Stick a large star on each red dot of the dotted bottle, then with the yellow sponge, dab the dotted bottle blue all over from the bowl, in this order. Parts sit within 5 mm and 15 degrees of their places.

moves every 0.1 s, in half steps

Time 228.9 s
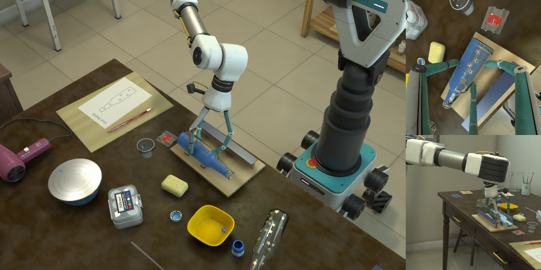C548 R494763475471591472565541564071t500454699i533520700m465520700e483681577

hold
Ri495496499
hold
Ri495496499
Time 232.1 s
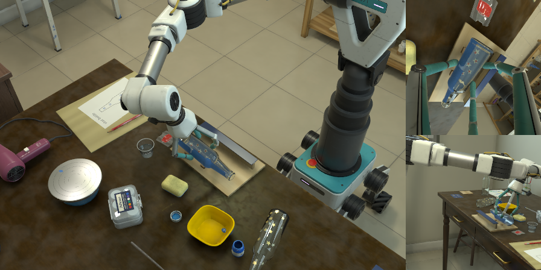C548 R493760474532589532564455562061t500454699i526517699m470516699e488685539

R498504496517500485500
R502504499509500491500
hold
R503500501
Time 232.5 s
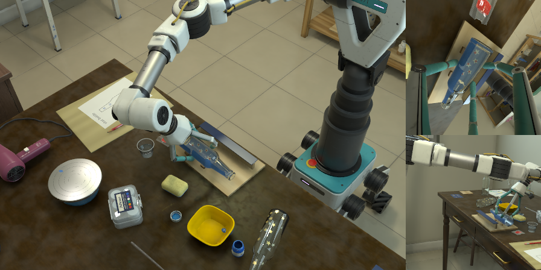C548 R493760474539584538560445559061t500454699i526517699m470516698e490687532

hold
hold
Rt500512499i495491499m502494500
Rt500504500i498497500m501498500
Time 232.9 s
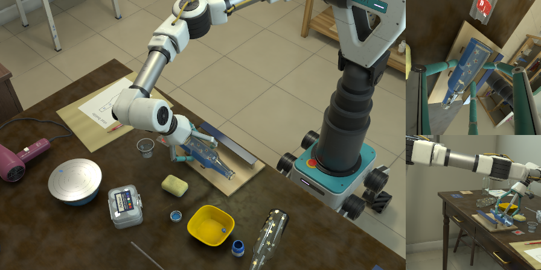C548 R493760474539584538560446559061t500454699i527517699m470516698e490687532

Rt500499500i501500500m499500500
Rt500498500i501500500
Rt500498500i501501500m497500500
Rt500498500i502501500m497501500
